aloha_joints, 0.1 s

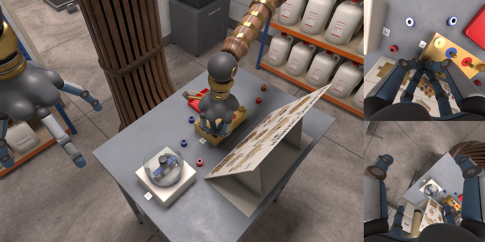R joints 107 106 -84 117 107 -88 -73, 412 -627 373, 0 0 -100, 10 99 0, 195, tips 0 -110 179, 109 0 179, 0 109 179, -109 0 179. L joints -3 90 -111 85 -88 69 -114, 584 -210 90, 0 0 -100, -93 37 0, 13, tips 0 17 179, 17 2 179, 0 -16 179, -15 1 178. Torso joints 404. Base. Camera 868 -686 816, -43 46 -78, 76 65 -5
[-0.056, 1.579, -1.937, 1.486, -1.534, 1.205, -1.987, 0.07, 0.000, 0.017, 0.179, 0.017, 0.002, 0.179, 0.000, -0.016, 0.179, -0.015, 0.001, 0.178, 1.865, 1.856, -1.465, 2.045, 1.869, -1.531, -1.279, 1.00, 0.000, -0.110, 0.179, 0.109, 0.000, 0.179, 0.000, 0.109, 0.179, -0.109, 0.000, 0.179, 0.404, 0.000, 0.000, 0.000]

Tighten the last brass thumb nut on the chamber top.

[-0.056, 1.568, -1.939, 1.482, -1.542, 1.203, -2.398, 0.06, 0.000, 0.017, 0.179, 0.016, 0.002, 0.178, 0.001, -0.015, 0.178, -0.022, -0.002, 0.181, 1.864, 1.857, -1.465, 2.044, 1.870, -1.531, -1.279, 1.00, 0.000, -0.110, 0.179, 0.109, 0.000, 0.179, 0.000, 0.109, 0.179, -0.109, 0.000, 0.179, 0.403, 0.000, 0.000, 0.000]
